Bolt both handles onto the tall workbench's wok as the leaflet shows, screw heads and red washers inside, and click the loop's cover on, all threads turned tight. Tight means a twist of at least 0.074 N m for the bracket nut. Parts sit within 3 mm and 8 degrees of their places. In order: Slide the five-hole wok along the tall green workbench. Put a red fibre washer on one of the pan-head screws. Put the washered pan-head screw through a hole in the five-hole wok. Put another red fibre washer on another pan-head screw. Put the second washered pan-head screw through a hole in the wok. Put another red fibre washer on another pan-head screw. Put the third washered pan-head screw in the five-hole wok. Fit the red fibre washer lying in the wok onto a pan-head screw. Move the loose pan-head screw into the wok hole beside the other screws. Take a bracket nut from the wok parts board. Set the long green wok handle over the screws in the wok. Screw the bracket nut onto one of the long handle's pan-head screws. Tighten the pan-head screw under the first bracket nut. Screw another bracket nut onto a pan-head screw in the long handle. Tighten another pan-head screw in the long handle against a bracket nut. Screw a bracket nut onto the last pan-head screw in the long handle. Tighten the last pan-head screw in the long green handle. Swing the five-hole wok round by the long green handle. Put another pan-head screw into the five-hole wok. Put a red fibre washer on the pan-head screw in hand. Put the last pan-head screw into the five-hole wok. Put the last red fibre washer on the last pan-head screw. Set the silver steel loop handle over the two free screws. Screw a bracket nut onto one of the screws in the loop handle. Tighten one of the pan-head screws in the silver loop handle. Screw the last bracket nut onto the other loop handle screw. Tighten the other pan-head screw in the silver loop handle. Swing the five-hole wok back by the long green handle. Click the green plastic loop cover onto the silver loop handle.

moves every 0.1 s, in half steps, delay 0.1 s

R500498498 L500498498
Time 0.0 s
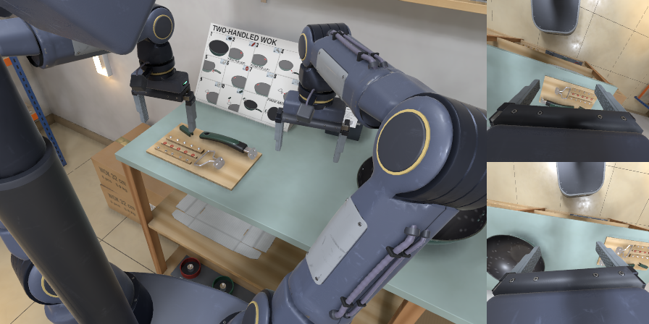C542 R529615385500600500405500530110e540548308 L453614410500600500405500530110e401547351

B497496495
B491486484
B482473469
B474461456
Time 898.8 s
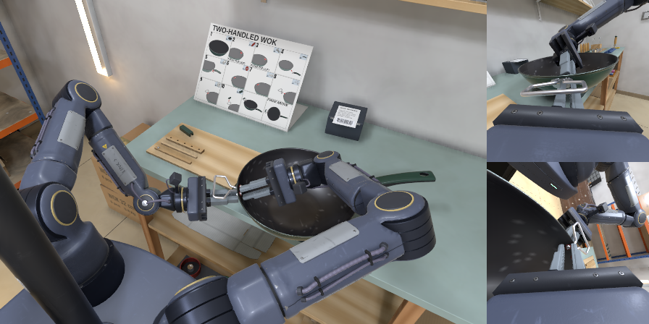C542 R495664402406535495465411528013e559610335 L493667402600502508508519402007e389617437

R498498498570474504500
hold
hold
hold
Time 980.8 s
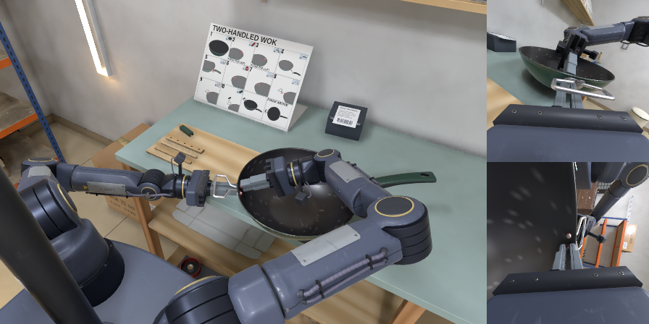C542 R495664409406535504465407490008e560613335 L493668408600501493494481402007e356663418

R498500498391540505500e482462522
R500498498387542506500
R500498498389542506500
R500498498389542506500
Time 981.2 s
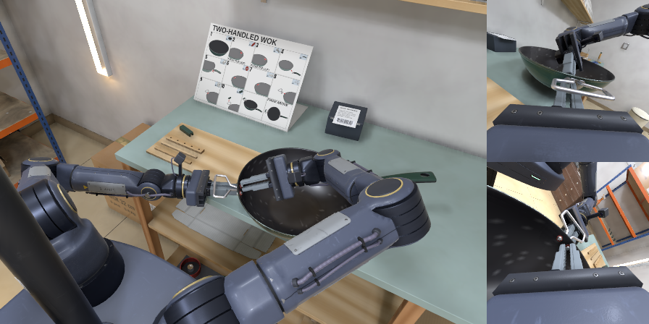C542 R495664409406535504476428565008e557606338 L493668409600501493494481402007e356663418

R500500498387542506500
R500500498385542506500
R500500498387542504500
R500498498387542504500
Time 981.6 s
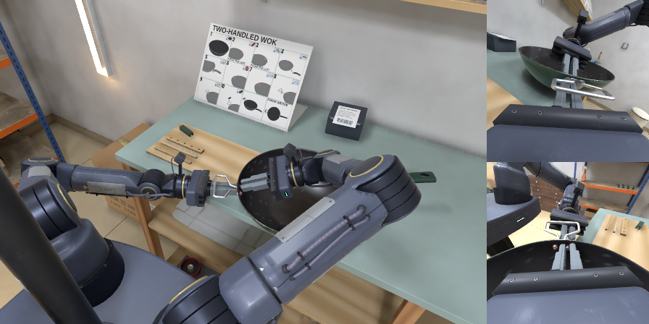C542 R495664409406534503503497600008e551598343 L493668408600501493494481402007e356663418

R500498498387542504500e475478521
R500498498387542506500
R500498498389542506500
R500498498389542506500
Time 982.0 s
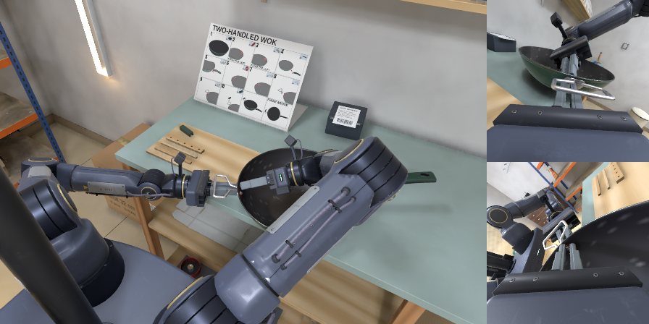C542 R495664409406535503528569567008e546592347 L493668408600501493494481402007e356663418

R500498498387542506500
R500498498395538505500
R500498498431526502500
R500498498472512501500
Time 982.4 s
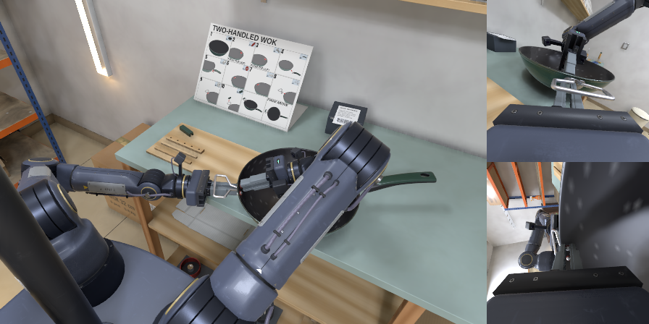C542 R495664409406535503535593492008e540588352 L493667409600501493494481402007e356663418

hold
hold
R500498498500498500505
hold
hold
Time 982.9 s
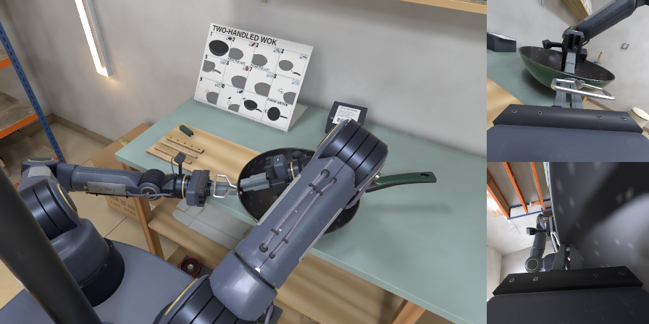C542 R495664409407535503535593487008e539588352 L493667409600501493494481402007e356663418

hold
hold
hold
R499500496508498501500
R499500496540486499500
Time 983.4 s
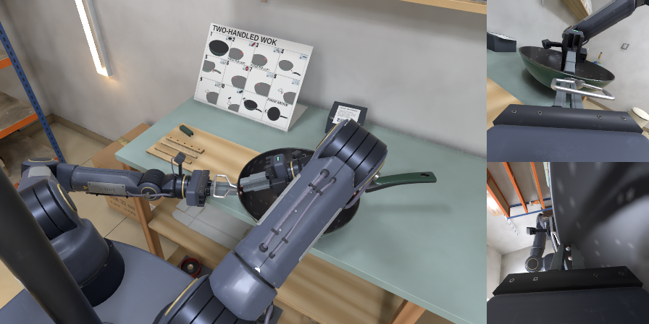C542 R495664409406535503535593487013e538588353 L493668409600501493494481402007e356664418

R500500498577472496500
R500498498595464495500
R500498498599462494500
R500498498599464494500
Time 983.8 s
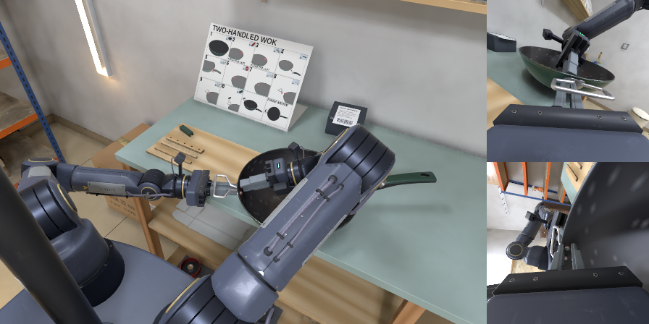C542 R495664409406535503534588534013e542590350 L493668409600501493494481402007e356664418

R500498498599464496500
R500498498601462496500e531528478
R500500498601462494500
R500500498601462494500
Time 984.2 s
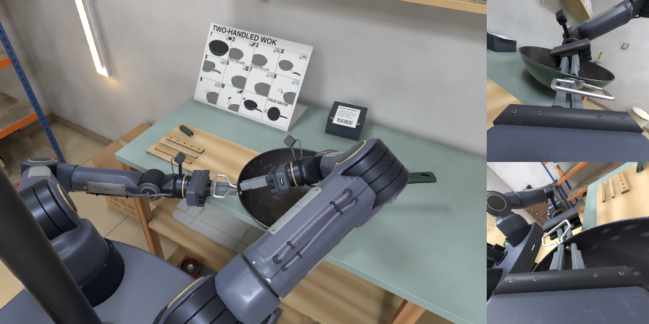C542 R495664409406535504519542589013e547594346 L493668409600501493494481402007e356664418

R500500498601462496500
R500498498601462496500
R500498498601462496500
R500498498601462494500
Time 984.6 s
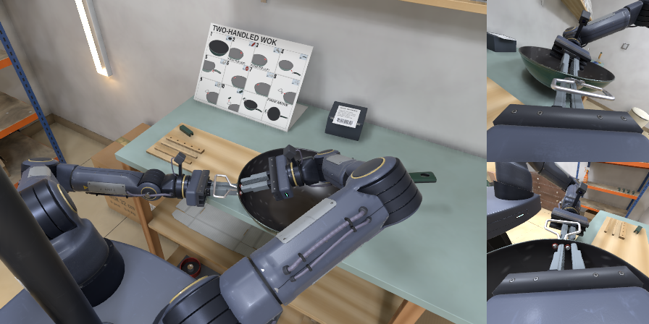C542 R495664409406535503493472596013e552599342 L493668409600501493494481402007e356663418

R500498498599464494500
R499498496599464494500e523542480
R499500496601462496500
R500500498599462496500
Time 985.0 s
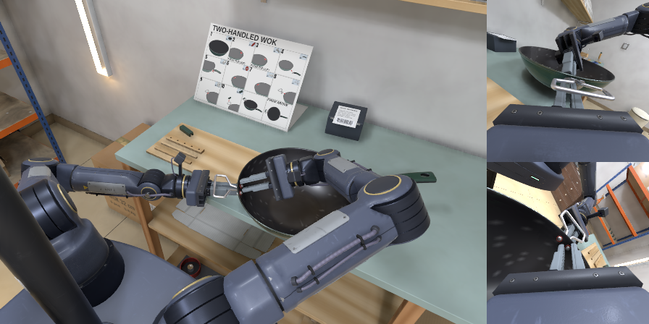C542 R495664409406535504471418549013e557606338 L493668409600501493494481402007e356664418

R500498500595464495493
R500498498562478497500
hold
R498498498504498499500
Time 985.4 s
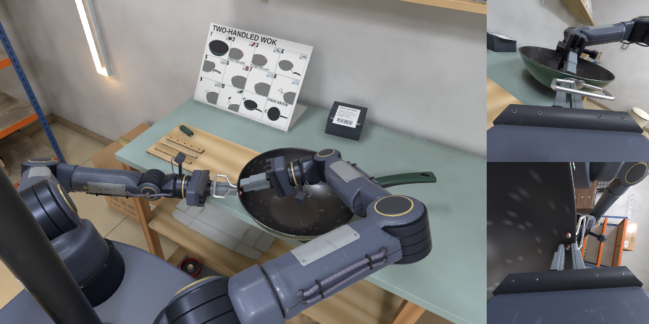C542 R495664409406535504465407487012e560614335 L493668409600501493494481402007e356664418

hold
hold
R498500498492504501500
R498500498456518502500
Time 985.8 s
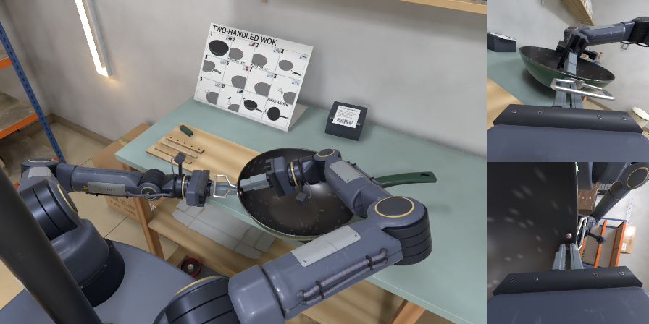C542 R495664409406535503465408485008e560614335 L493668409600501493494481402007e356664418

R498500498416532505500
R498498498391540505500
R498498498385542506500
R500500498387542504500e478462522 L502498498500502500500
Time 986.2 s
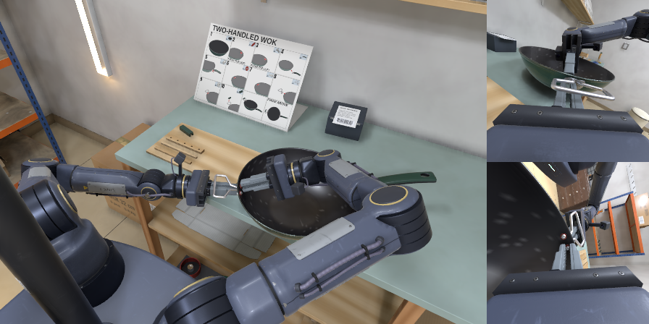C542 R495664409406534504469412537008e558607337 L493668409600501493494481402007e356664417

R500500498387542506500
R500500498387542506500
R500500498389542506500
R500500498387542504500
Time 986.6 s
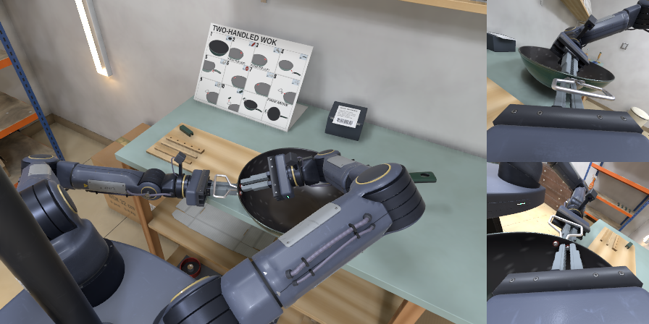C542 R495664409406534504492468594008e553600342 L493668409600501493493481402007e356662419

R500500498385542504500
R500500498387542504500
R500500498387542504500
R499500496387542506500
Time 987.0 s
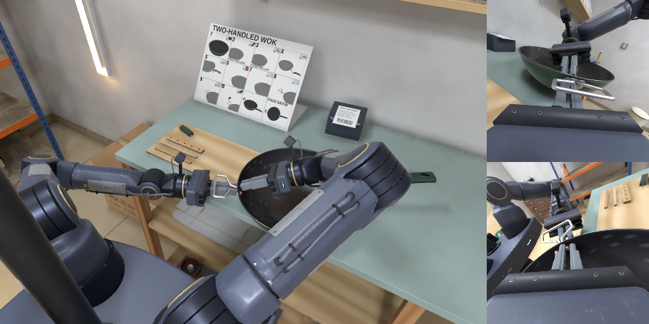C542 R495664409406535504520546586008e546593347 L493668409600501492493481402007e356662419

R499498496387542506500e477486520
R499498496387542504500
R500498498395538505500
R498498498434524504500
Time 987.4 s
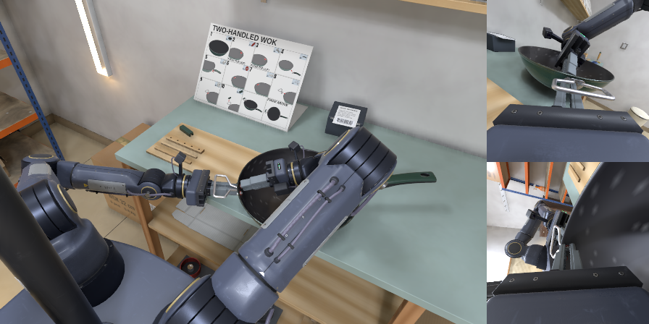C542 R495664409406535504535592519008e541589351 L493667408600501492493481402007e356661419

R498498498474510501500
hold
R499498496500500500500
R500498498500500502505
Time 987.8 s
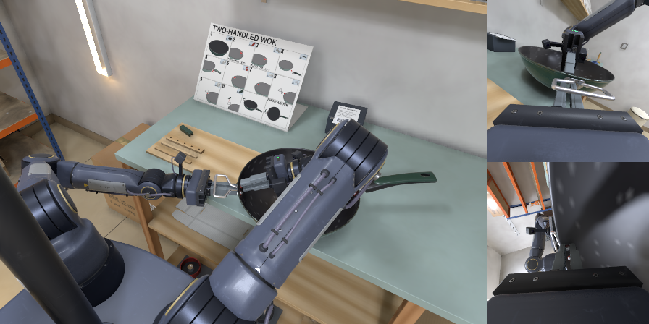C542 R495664409407536504535593487008e538587352 L493667409600501492493481402007e356661419

hold
hold
hold
R500500498508496499500
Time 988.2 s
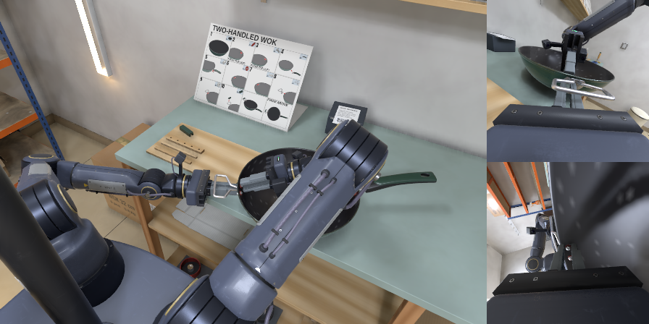C542 R495664409406535504534593487013e539588352 L493668409600501492493481402007e356661419

R500500498544482498500
R500500498586468495500
R499500496609460495500
R499498496613458494500
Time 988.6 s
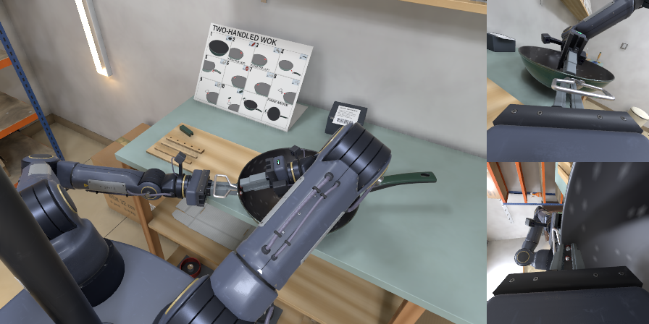C542 R495664409406535503535592518013e541589351 L493668409600501492493481402007e356661419

R500498498611458494500
R500498498615458496500
R500500498613458496500
R500500498613458494500e532534476
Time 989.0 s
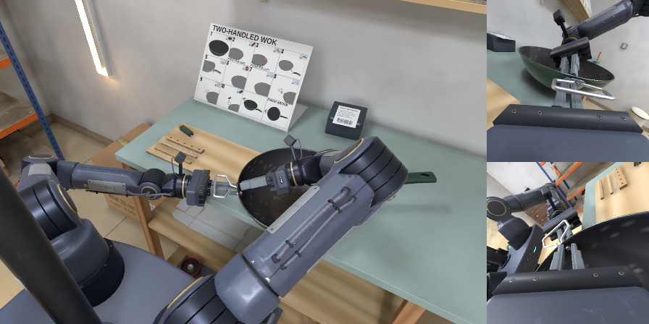C542 R495664409406535504521546586013e546593347 L493668409600501492493481402007e356662419

R500498498613458494500
R502498498611458494500
R500498498615458494500
R500500498615458494500
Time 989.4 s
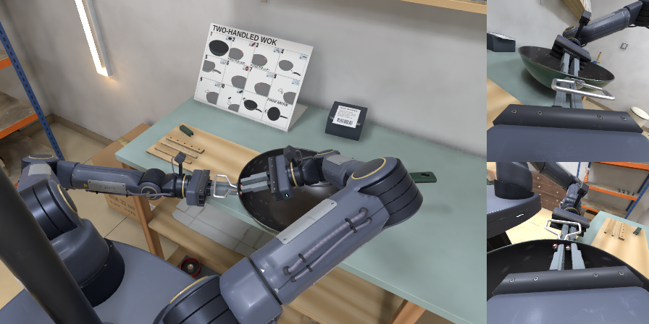C542 R495664409406535504492470595013e552599342 L493668409600501493493481402007e356662419

R500498498613458494500
R500498498613456494500
R500498498615456494500e523552480
R498500498605460495493
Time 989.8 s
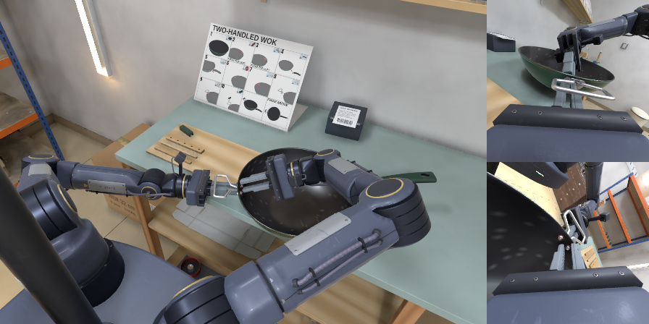C542 R495664409406535504469413538013e557607337 L493668409600501492493481402007e356662419

R500500498569474498500
hold
hold
R500498498500500500500
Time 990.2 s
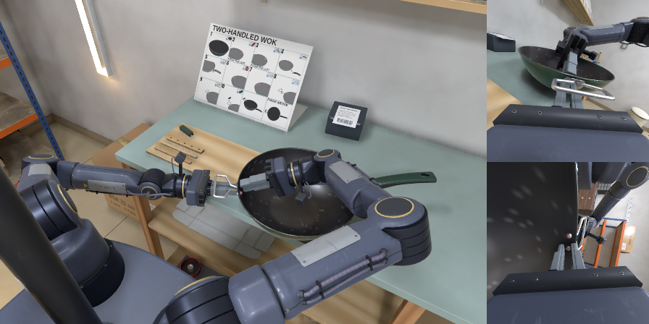C542 R495664409406535503465407485013e560614335 L493668409600501492493481402007e356662419

hold
R500498498494504499500
R500498498456518502500
R500498498416532505500
